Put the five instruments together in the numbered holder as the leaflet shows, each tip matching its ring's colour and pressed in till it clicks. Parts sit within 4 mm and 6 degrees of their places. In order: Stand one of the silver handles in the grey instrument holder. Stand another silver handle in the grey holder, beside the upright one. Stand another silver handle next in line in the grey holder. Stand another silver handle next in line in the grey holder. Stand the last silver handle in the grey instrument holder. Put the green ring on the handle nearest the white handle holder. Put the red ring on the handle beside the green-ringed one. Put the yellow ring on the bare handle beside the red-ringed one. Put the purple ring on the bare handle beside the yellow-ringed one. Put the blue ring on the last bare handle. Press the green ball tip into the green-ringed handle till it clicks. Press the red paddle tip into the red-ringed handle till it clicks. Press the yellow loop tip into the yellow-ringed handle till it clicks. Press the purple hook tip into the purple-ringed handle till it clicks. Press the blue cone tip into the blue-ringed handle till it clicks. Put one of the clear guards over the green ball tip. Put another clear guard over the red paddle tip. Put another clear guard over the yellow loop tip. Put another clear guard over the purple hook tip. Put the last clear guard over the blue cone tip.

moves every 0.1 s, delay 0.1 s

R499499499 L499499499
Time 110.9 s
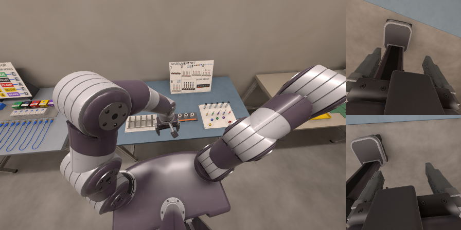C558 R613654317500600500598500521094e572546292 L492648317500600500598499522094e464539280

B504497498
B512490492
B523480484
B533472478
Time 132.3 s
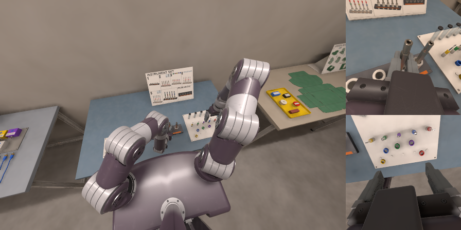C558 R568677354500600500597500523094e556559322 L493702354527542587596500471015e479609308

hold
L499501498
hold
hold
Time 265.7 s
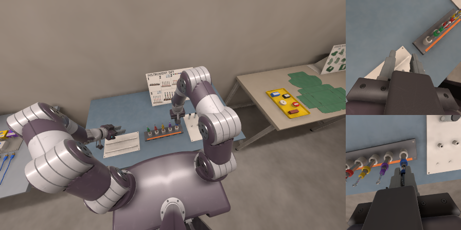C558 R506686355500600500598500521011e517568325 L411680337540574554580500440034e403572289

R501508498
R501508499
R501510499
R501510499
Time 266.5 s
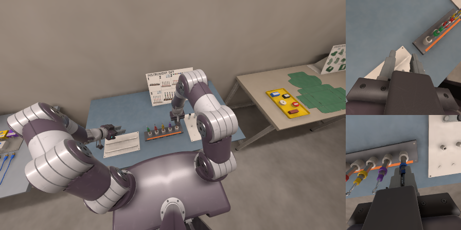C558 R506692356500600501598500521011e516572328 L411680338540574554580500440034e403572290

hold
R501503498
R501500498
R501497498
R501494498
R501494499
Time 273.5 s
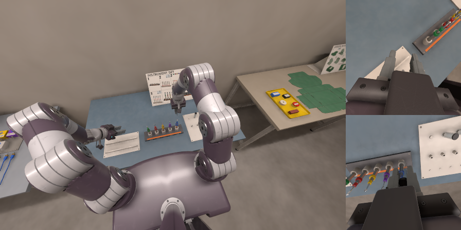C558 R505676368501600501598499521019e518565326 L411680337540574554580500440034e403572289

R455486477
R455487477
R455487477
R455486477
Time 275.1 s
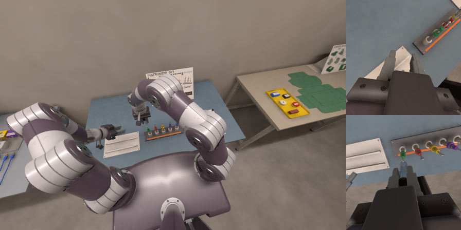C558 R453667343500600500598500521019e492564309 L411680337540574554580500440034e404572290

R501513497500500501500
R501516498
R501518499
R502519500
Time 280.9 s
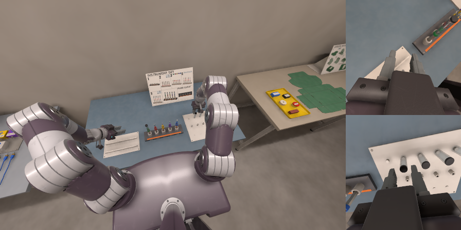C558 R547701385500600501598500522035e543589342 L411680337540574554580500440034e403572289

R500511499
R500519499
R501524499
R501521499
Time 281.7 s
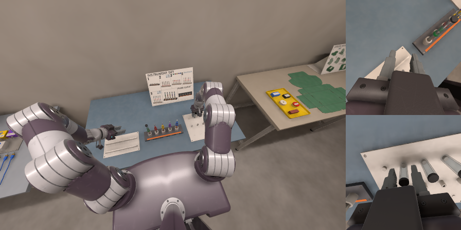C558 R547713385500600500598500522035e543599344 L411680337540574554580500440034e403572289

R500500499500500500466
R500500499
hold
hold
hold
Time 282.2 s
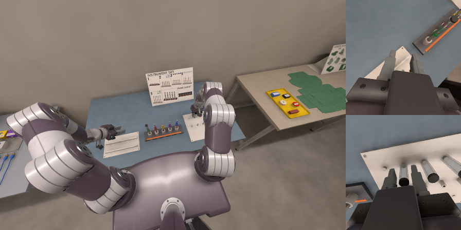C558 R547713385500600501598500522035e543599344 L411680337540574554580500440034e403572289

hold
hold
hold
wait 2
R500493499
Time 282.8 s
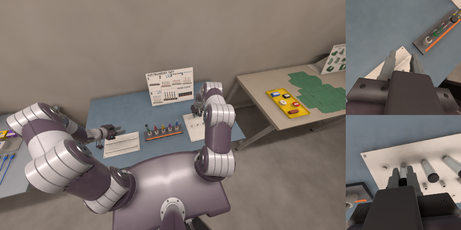C558 R547713385500600501598500522019e543599344 L411680337540574554580500440034e403572289

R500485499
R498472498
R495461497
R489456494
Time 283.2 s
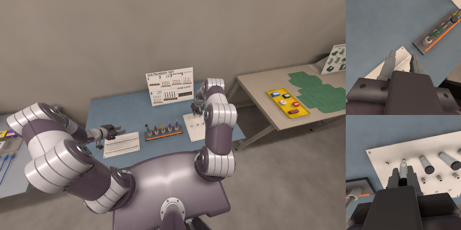C558 R547704385500600501598500521019e543593343 L411680337540574554580500440034e403572289

R482455490
R474459486
R468464483
R463470481
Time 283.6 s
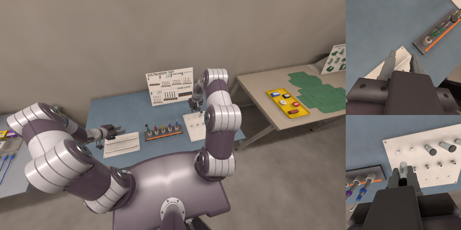C558 R537686380500600501598500521019e538577337 L411680337540574554580500440034e403572289

R460476479
R457481478
R456484477
R456486477
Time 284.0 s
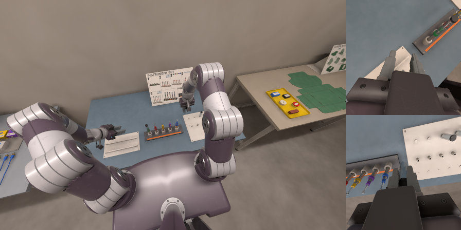C558 R519676372500600501598499521019e528566329 L411680337540574554580500440034e403572289

R456487477
R455486477
R456486477
R456487477
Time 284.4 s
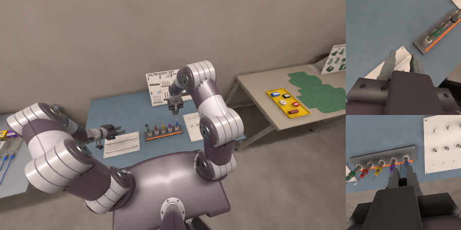C558 R500670362500600501598500521019e518560321 L411680337540574554580500440034e403572289

R456487477
R455488477
R456490477
R458494478
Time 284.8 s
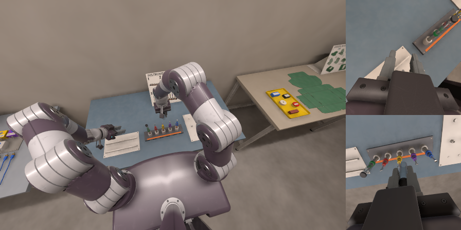C558 R480665353500600501598500521019e508557314 L411680337540574554580500440034e403572290

R463499480
R476504487
R487507493
R496505496
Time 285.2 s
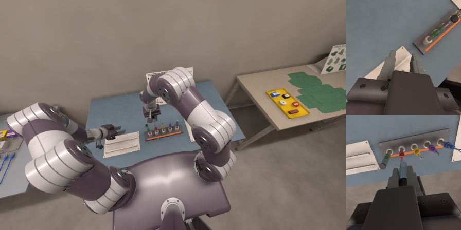C558 R467666346500600500598500521019e500559310 L411680337540574554580500440034e404572290

R500501498
hold
hold
hold
hold
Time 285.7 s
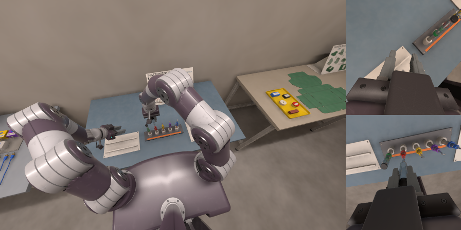C558 R466667346499600500598501522019e499560310 L411680337540574554580500440034e403572290

R502500500
hold
hold
hold
R501503499
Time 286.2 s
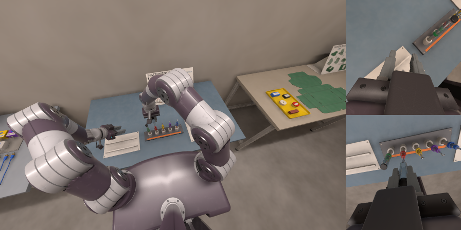C558 R466667346499600500598501522019e499560310 L411680337540574554580500440034e403572290

R501508499
R501513500
R502516500
R502518499
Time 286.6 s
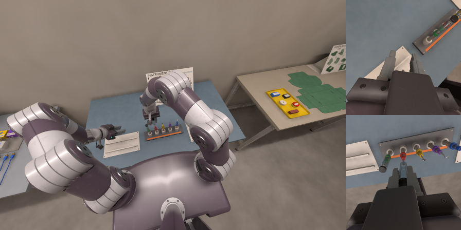C558 R466672346500600500598500522019e498562312 L411680337540574554580500440034e404572290

R501519499
R501517499
R501514499
R501512499
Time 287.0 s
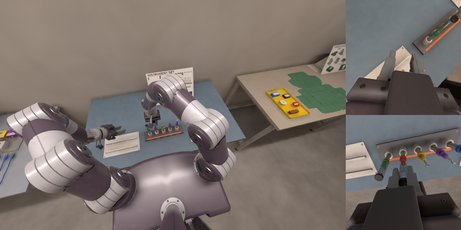C558 R466680346500600500598500522019e496567314 L411680337540574554580500440034e404572290

R501512499
R501511499
R501509499
hold
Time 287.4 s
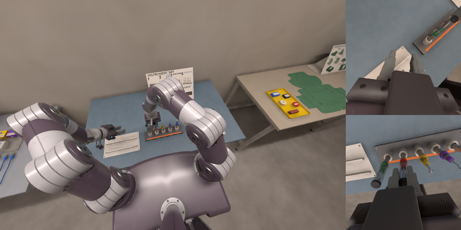C558 R466685346499600500598500521019e494571316 L411680337540574554580500440034e404572290

R502501499
hold
hold
hold
R501499500500500500516
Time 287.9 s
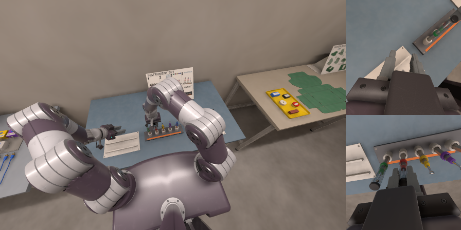C558 R466686346499600500598501522019e494572316 L411680337540574554580500440034e404572290

hold
R501499499
hold
hold
hold
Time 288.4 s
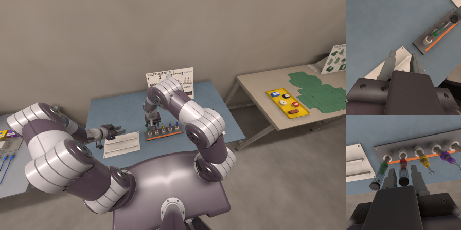C558 R466686346499600500598500522035e494572316 L411680337540574554580500440034e404572290

R501492499
R501483499
R502470500
R506460502
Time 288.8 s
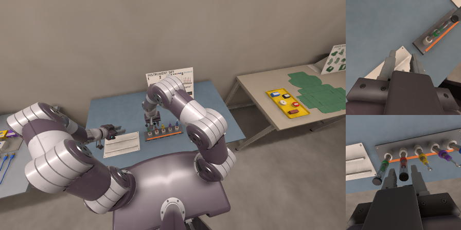C558 R466679346499600500598501522035e496567314 L411680337541574554580500440034e404572289

R519462508
R534472514
R545489519
R549505522
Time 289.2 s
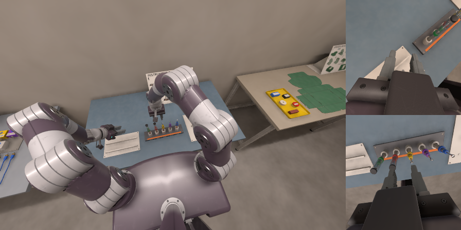C558 R476667351499600501598501522035e503559313 L411680337541574554580500440034e404572290

R550515522
R550518521
R549518521
R549518521
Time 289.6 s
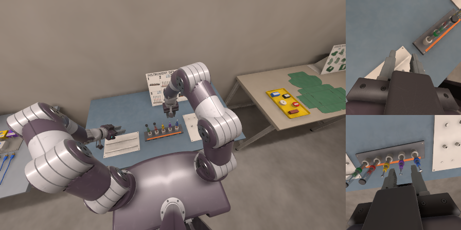C558 R497674360499600500598501522035e513561320 L411680337541574554580500440034e403572289

R549518520
R549519520
R549519521
R549518521
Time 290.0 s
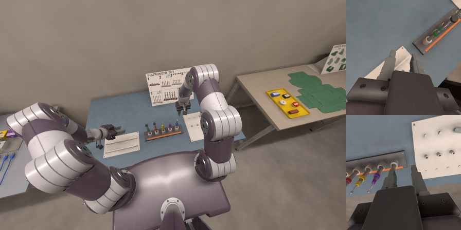C558 R518682369499600500598501522035e524567329 L411680337540574554580500440034e403572289

R549518521
R549519521
R550519521
R549519521
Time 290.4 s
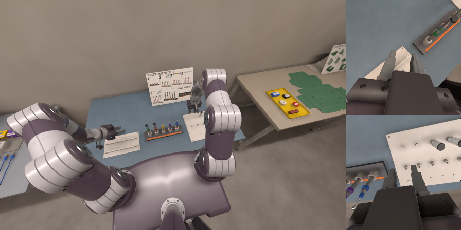C558 R541691380499600500598501522035e540579338 L411680337540574554580500440034e403572289

R546519520
R541518517
R530515512
R517511507
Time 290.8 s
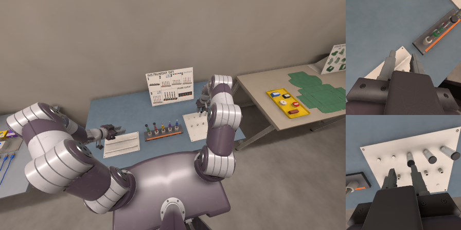C558 R557698386499600500598501521035e548588341 L411680337540574554580500440034e403572289

R508505503
hold
hold
R500500499
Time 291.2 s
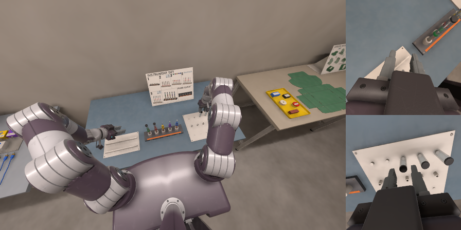C558 R560700388500600500598500522035e551592342 L411680337540574554580500440034e403572289

hold
R500504499
R500510499
R500519499
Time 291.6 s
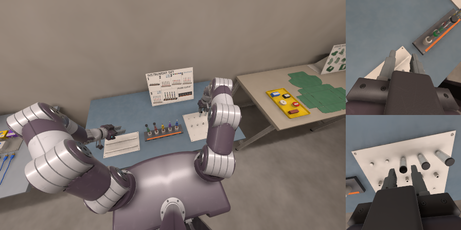C558 R560702388500600500598500522035e551593342 L411680337540574554580500440034e403572289

R500525499
R500522499
R501514499
hold
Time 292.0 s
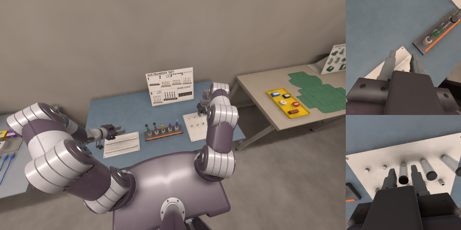C558 R560712388500600500598500522035e551601344 L411680337540574554580500440034e403572289

R500501499
hold
R500499499500500500466
hold
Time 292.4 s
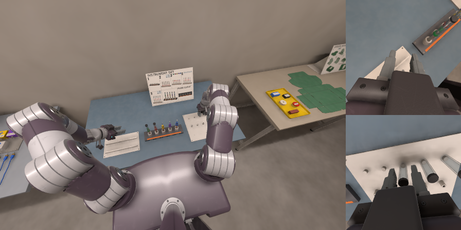C558 R560713388500600500598500522021e551602344 L411680337540574554580500440034e403572289

hold
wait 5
R499499499
hold
hold
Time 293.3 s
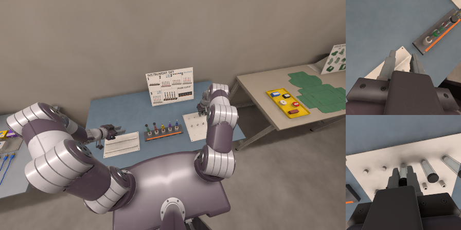C558 R560713388500600500598500522019e551602344 L411680337540574554580500440034e403572289

hold
R500491499
R500482499
R497468497
R493457495
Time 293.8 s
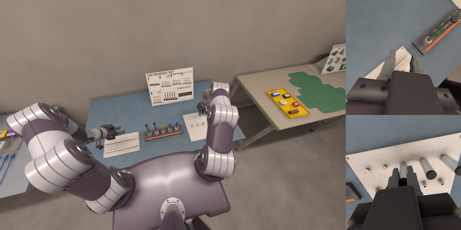C558 R560709388500600501598500522019e551599343 L411680337540574554580500440034e403572289

R485453491
R477453487
R468459484
R461465480
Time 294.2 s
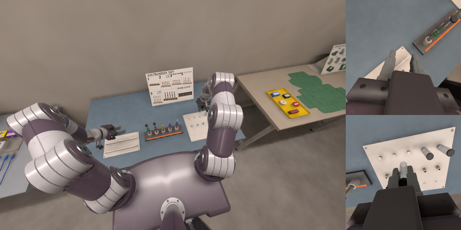C558 R554690385500600501598499521019e547581338 L411680337540574554580500440034e403572289

R457472477
R455478476
R453482476
R452484475
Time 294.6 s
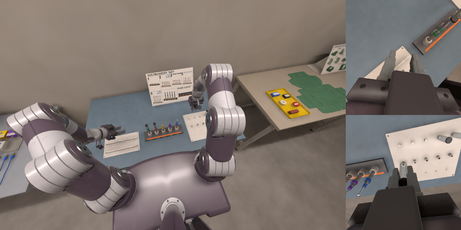C558 R536677376500600501598499521019e536567331 L411680337540574554580500440034e403572289

R452485474
R452485474
R452486475
R452486475
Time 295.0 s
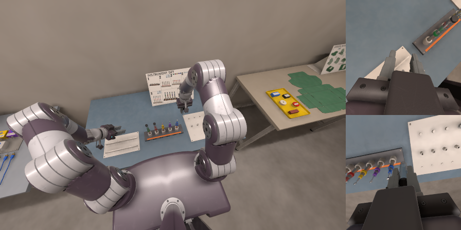C558 R514671366500600501598499521019e524560323 L411680337540574554580500440034e403572289

R452487475
R452488474
R454492476
R459497478
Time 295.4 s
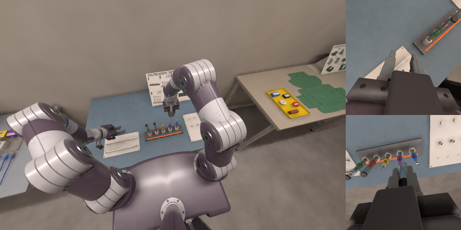C558 R493665355500600501598499521019e514556315 L411680337540574554580500440034e403572290

R471504484
R485508492
R495506496
hold
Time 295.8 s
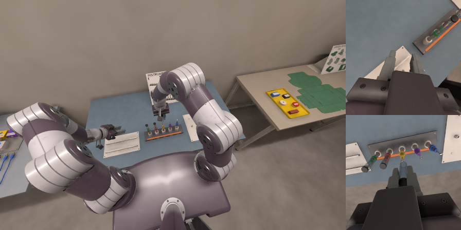C558 R480666349500600500598500521019e507557312 L411680337540574554580500440034e404572290

R501499499
hold
R501500499
R501504499
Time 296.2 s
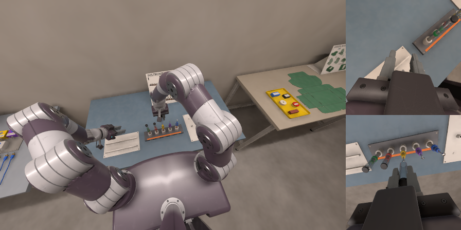C558 R479667349499600500598501521019e506557312 L411680337540574554580500440034e403572290

R501508499
R501512500
R501516500
R501519499
